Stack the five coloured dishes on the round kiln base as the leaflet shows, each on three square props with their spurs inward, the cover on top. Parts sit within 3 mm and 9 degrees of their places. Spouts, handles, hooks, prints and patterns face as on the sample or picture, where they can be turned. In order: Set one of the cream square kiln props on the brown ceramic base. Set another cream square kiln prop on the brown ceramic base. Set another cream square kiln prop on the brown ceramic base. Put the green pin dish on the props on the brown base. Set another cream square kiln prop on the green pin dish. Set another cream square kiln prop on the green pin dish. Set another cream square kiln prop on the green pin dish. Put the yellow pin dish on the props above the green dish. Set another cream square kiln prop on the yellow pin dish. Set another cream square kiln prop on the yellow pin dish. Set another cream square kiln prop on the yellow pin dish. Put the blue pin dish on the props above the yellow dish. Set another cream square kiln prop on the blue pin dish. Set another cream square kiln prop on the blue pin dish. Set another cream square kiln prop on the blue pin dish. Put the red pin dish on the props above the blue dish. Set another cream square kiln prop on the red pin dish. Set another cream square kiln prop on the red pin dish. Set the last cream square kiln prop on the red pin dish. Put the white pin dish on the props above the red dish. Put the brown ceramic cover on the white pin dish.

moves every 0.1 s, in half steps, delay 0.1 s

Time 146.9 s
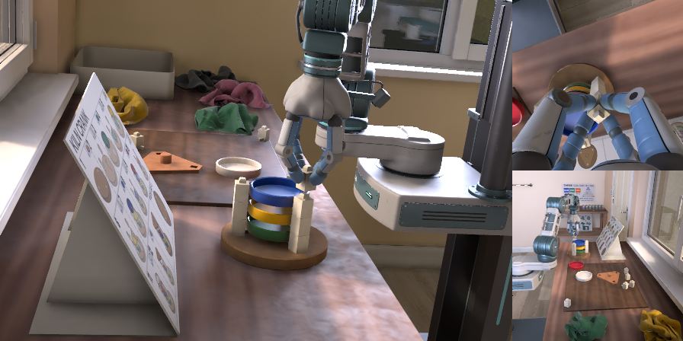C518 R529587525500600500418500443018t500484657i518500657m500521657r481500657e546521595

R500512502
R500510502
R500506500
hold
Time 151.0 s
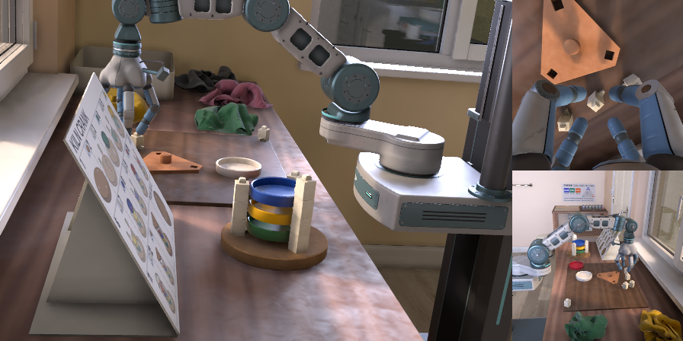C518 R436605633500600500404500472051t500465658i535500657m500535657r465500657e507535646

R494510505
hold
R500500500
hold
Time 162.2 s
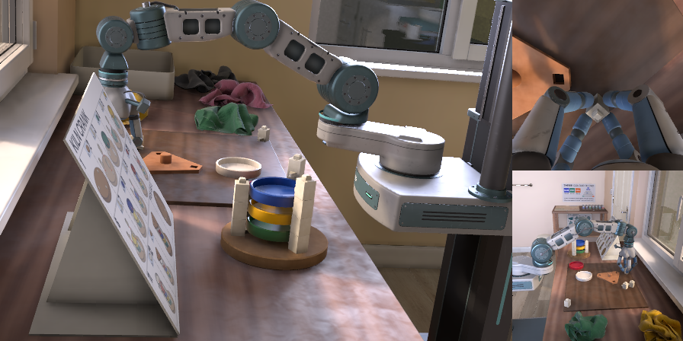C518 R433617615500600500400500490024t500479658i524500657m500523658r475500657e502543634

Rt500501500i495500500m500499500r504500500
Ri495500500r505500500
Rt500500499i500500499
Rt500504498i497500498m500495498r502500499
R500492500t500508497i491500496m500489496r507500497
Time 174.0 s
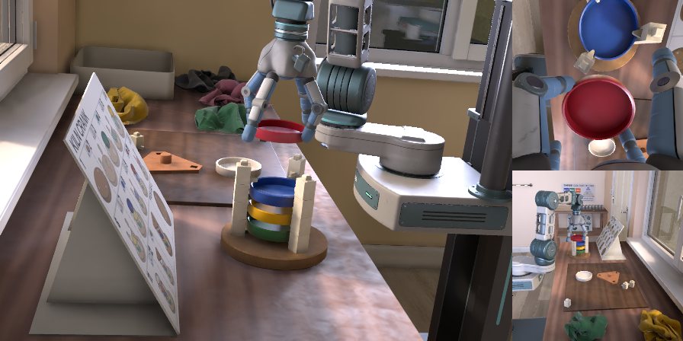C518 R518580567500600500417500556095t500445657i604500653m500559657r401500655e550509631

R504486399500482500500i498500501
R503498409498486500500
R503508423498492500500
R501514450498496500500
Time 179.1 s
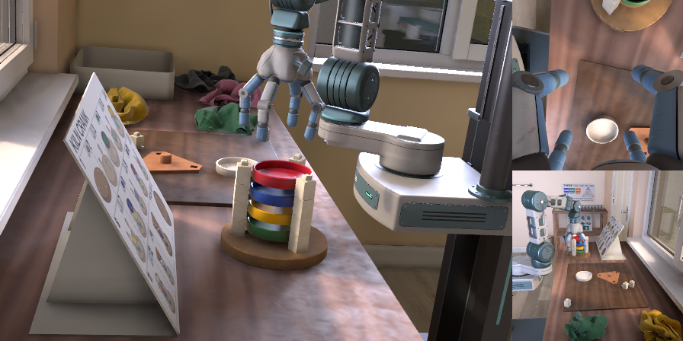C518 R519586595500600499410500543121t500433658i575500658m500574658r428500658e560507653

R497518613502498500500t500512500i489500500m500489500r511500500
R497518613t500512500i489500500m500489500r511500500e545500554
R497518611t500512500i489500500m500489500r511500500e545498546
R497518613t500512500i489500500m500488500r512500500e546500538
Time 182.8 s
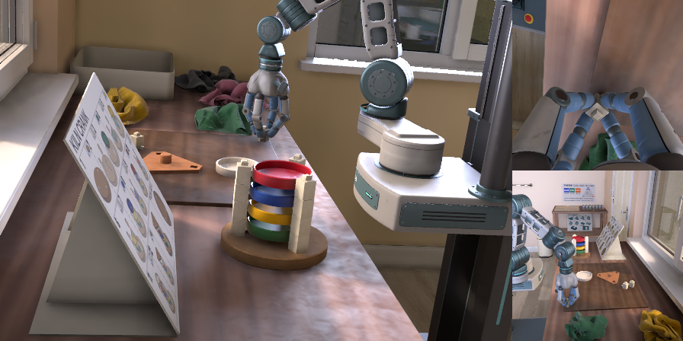C518 R516617703500600500409500542021t500480658i519500658m500519659r479500658e570509682

Rt500508497i491500495m500486495r510500495
R500492500t500511495i487500492m500483492r515500492e511502505
R500480500m500484493e516500502
R502462500m500484492
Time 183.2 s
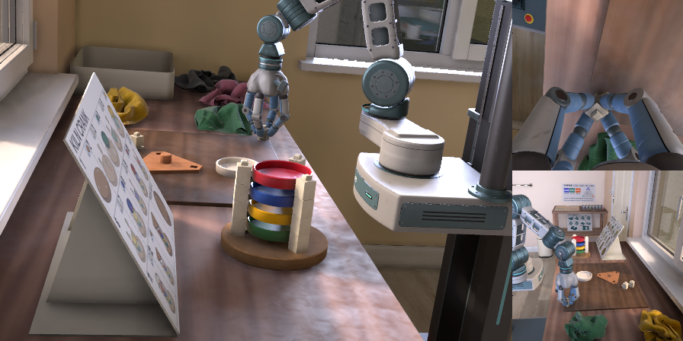C518 R516617703500600500409500542019t500481657i518500658m500518658r480500658e571509682

R501446494r514500493
R501434470i487500493
R504430443t500510495i486500492m500483491r515500492
R504442417r516500492
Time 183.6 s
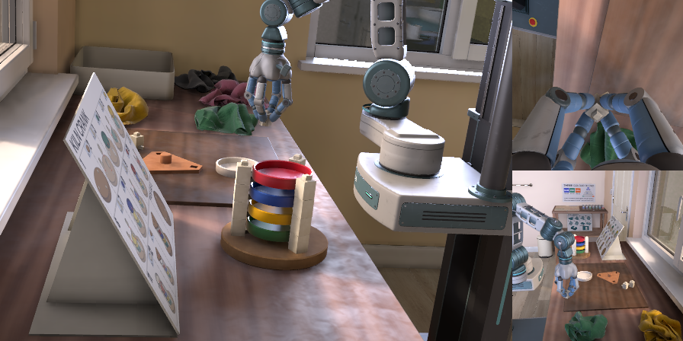C518 R517604699500600500409500543018t500481657i518500657m500518658r480500657e577508680

R507458403
R506470395i486500493
R508474393
R507476391
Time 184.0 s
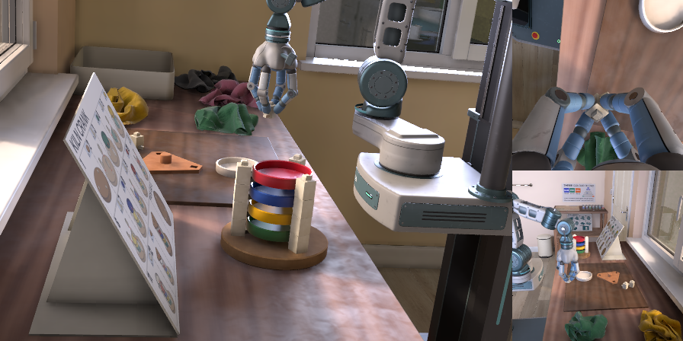C518 R518596679500600501409499543018t500481657i518500657m500518658r480500657e586507674

R507478391
R505478391
R507478391
R507476391
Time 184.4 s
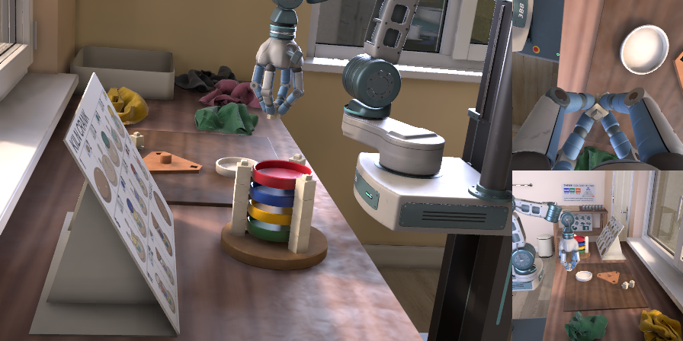C518 R519591659500600501410499543018t500481657i518500657m500518658r480500657e588508674

R507476391498502500500
R505478391
R505478391
R505476391
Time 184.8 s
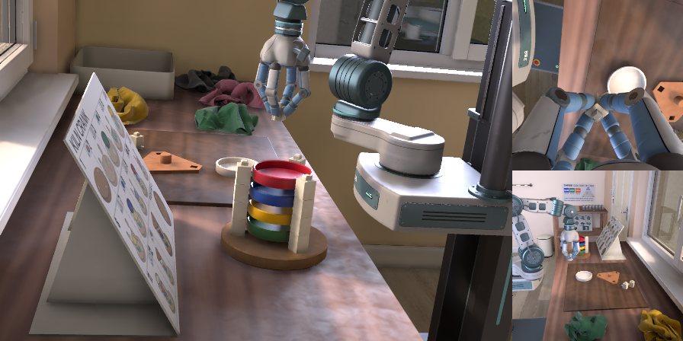C518 R521586633499600501410499543018t500481657i518500657m500518658r480500657e581509674

R508476393
R508478393
R508478393
R508476393
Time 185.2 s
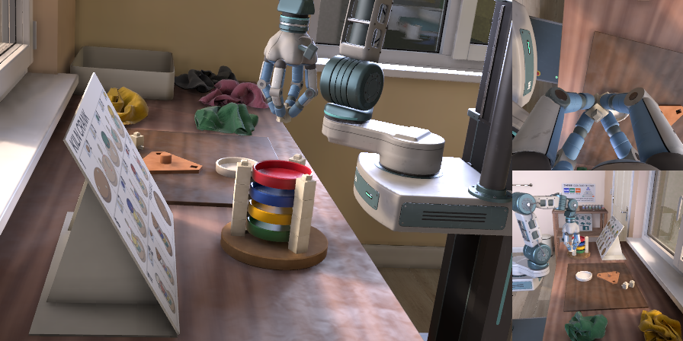C518 R522581611500600501410499543018t500481657i518500657m500518658r480500657e570508667

R508476393
R506478393
R506478393
R508476393
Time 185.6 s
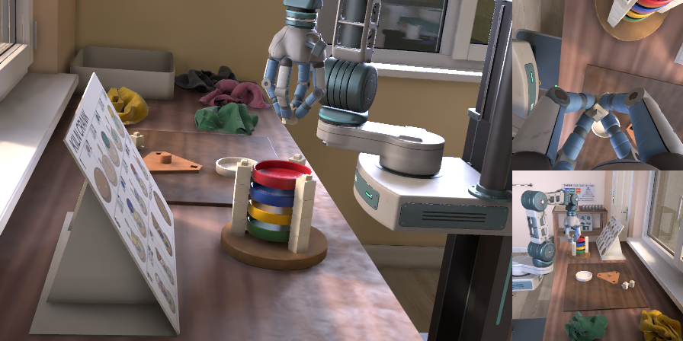C518 R524576588500600501410500543018t500481657i518500657m500518658r480500657e560507653

R508476395
R508480395e470508417
R506482401
R506490417
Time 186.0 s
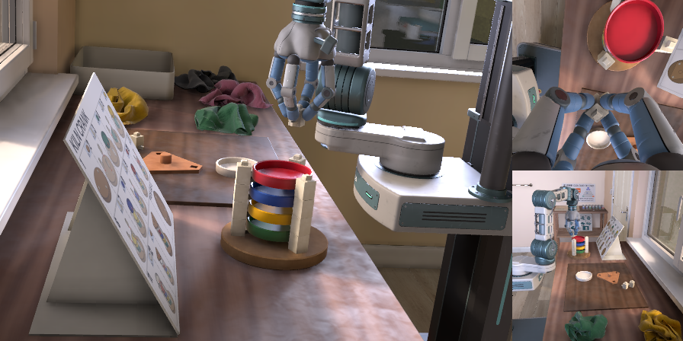C518 R525571566500600501410500543018t500481657i518500657m500518658r480500657e553508635

R505498431
R504506457
R500510480
R499508494
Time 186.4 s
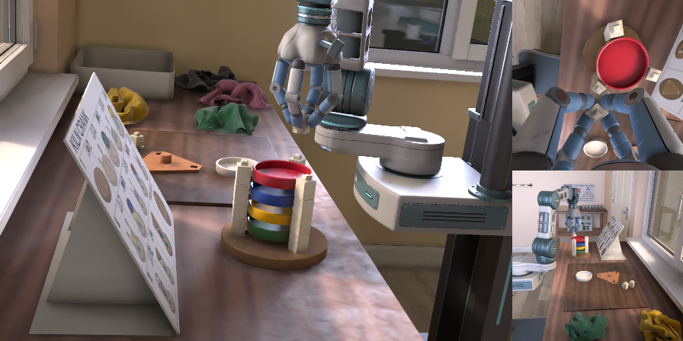C518 R526571553500600501410500543018t500481657i518500657m500518658r480500657e550510622

hold
Rt500510496m499483492
Rm499483492
Rm499483492
R500502500m499483492
R500508500m499483491
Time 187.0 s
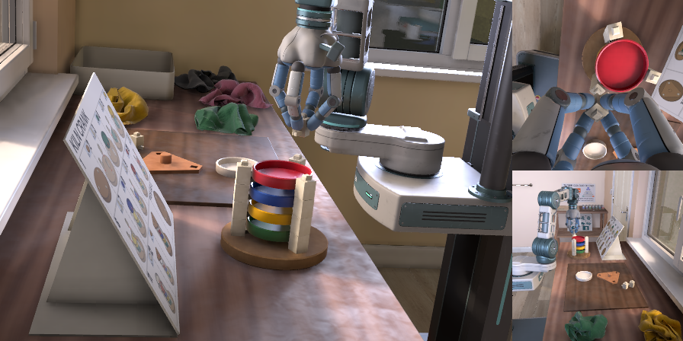C518 R526572553500600500410500543018t500481657i518500657m500518658r480500657e550510621

R500518500m499483491
R498528500m499483491
R498532500m499483491
R498530500m499483491
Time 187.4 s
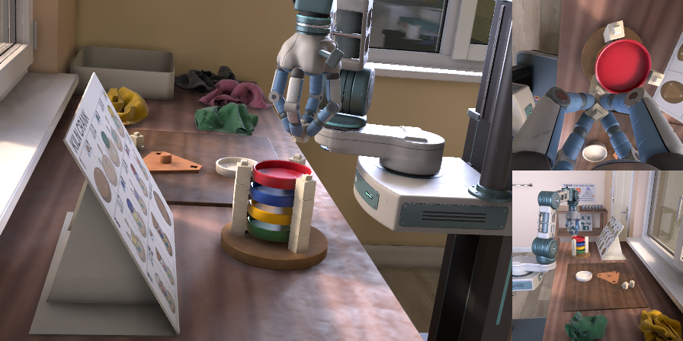C518 R526576553500600500410500543018t500481657i518500657m500518658r480500657e550510621

R500524500m499483491
R500518500m499483491
R500514500i486499493m498483491
R500512500i486499493m498483491
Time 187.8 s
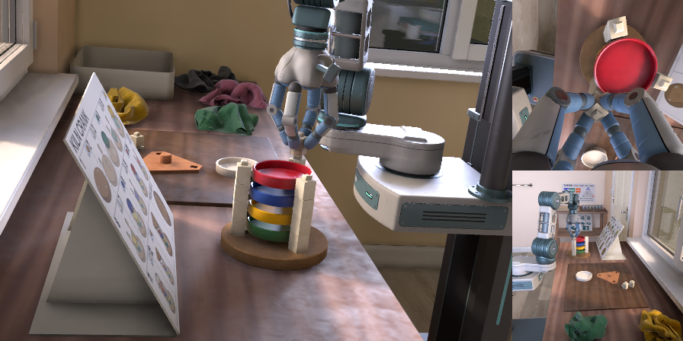C518 R526581553500600500410500543018t500481657i518500657m500518658r480500657e550510621

R500508500i486499493m498483491
Ri486499493m498483491
Ri486499493m498483491
Ri486499493m498483491r517499491
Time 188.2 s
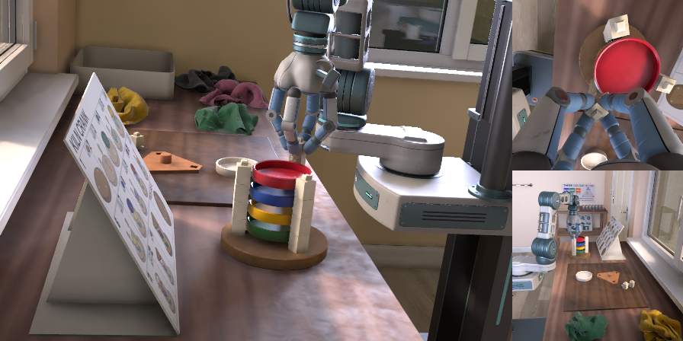C518 R526583553500600500410500543018t500481657i518500657m500518658r480500657e550510621

Ri486499493m498483491r517499491
Rt500508497i489499495m499487494r513499494
Rt500503499i496500498m500496498r504500498
R500496500t500499500i501500500m500501500r499500500
R500490500t500497500i503500500m500503500r497500500
R500480502t500495500i505500500m500505500r495500500
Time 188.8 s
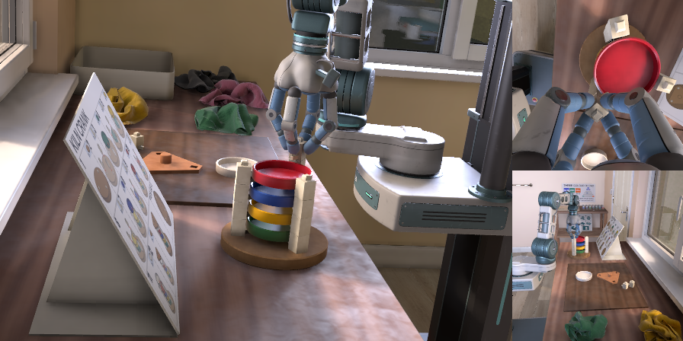C518 R526583553500600500410500543020t500480658i519500657m500519658r480500658e550510621

R497462506t500484500i516500500m500518499r484500500
R487448515t500487500i514500500m500515499r487500500
R466460542500496500500m500510499r491500500
R446482568500490500500
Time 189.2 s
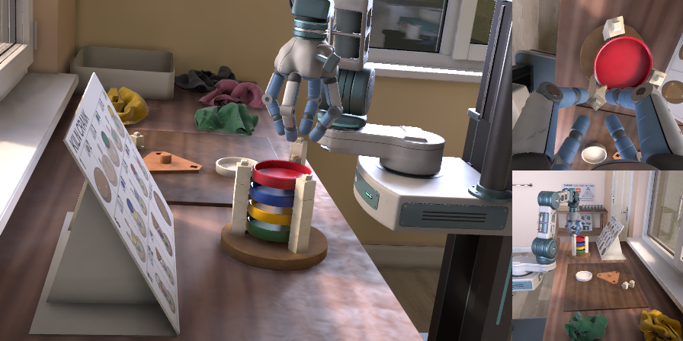C518 R525575554500600500410500543047t500467658i531500658m500532658r467500658e550510622

R436506583500478500500
R434518581500468500500
R435524579502464500500
R435526579502462500500
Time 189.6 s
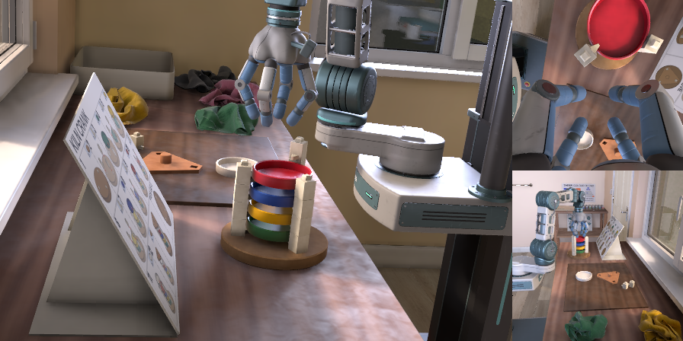C518 R513575570500600499404500529052t500465658i535500657m500535657r465500658e549509632

R437526579500462500500
R438526581500462500500
R439524578500462500500
R437524579500462502500
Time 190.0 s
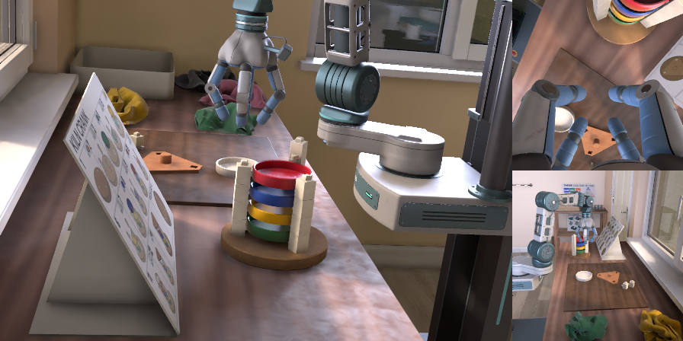C518 R501580584500600500400500506052t500465658i535500657m500535657r465500658e548509639

R437524579500462502500
R437526579500462500500e478512524
R437526577502462500500e474516523
R437526579502462502500
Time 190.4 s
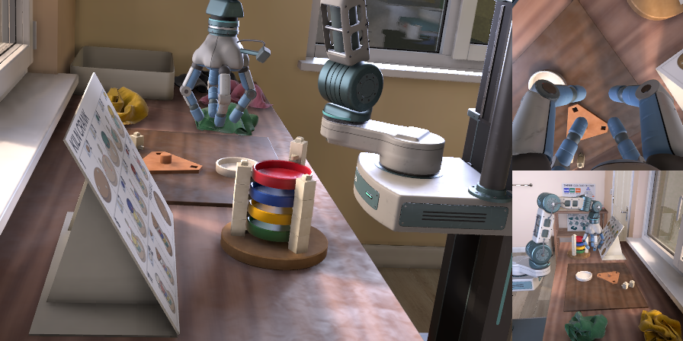C518 R488585601500600499402500478052t500465658i535500657m500535657r465500658e544511645

R439524576500462502500
R439524576500462502500
R437524579500462500500
R437526579500462500500
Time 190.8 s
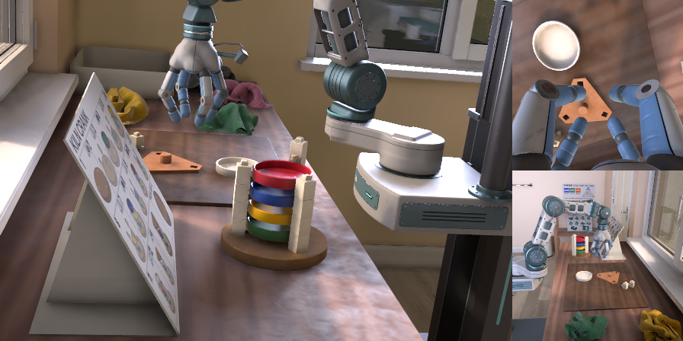C518 R473591619500600500414500449052t500465658i535500657m500535657r465500658e538514649

R437526579500462502500
R437526579500462502500
R437524579500462502500
R437526579502462502500
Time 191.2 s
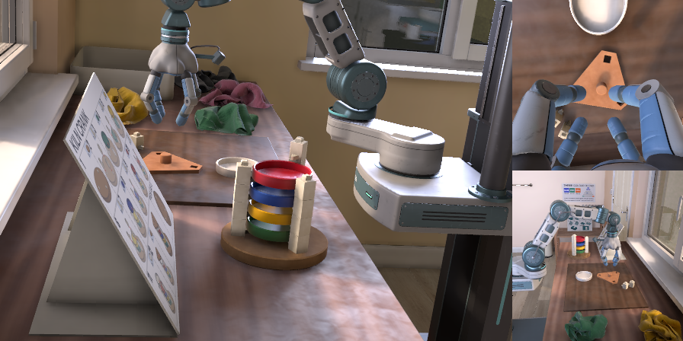C518 R460596636501600499431500427052t500465658i535500657m500535657r465500658e528519653

R437526579502464502500
R439528574500470502500
R446530566500480502500
R457530552500488502500
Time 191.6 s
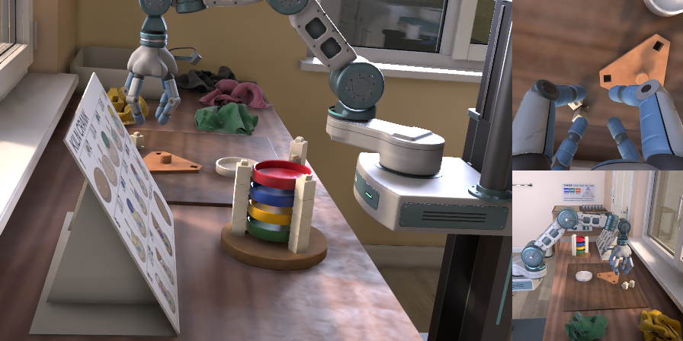C518 R448601650501600500450500414052t500465658i535500657m500535657r465500658e518527658

R473526531
R485522516
R494512505
hold
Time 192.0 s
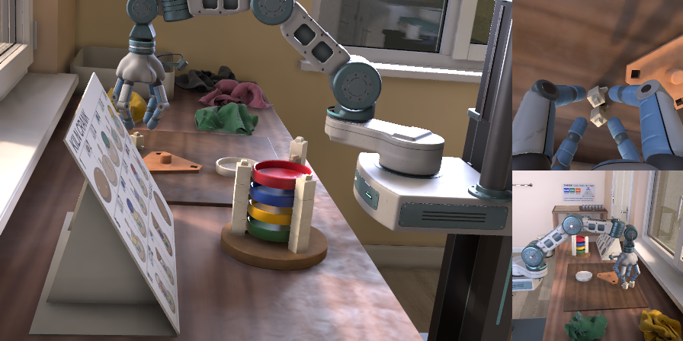C518 R441607660500600499456500410052t500465658i535500657m500535657r465500658e512533661

hold
hold
hold
R500508500500502500500t500506500i495500500m500495500r506500500
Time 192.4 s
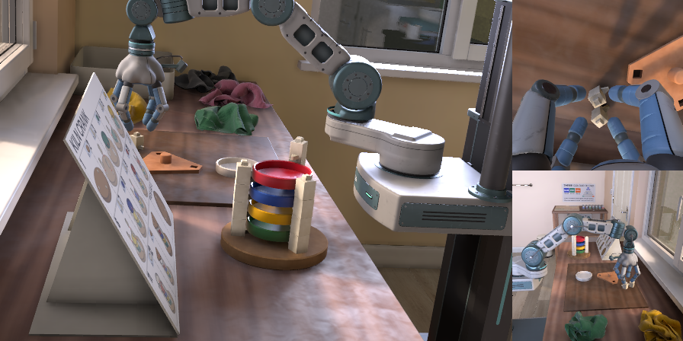C518 R440608660500600500456500410052t500465658i535500657m500535657r465500658e512533661

R498520500500504500500
R498534500500506500500t500506500i495500500r506500500
R500540500t500506500i495500500m500495500r506500500e495518507
R500534500500502500500t500506500i495500500m500495500r506500500
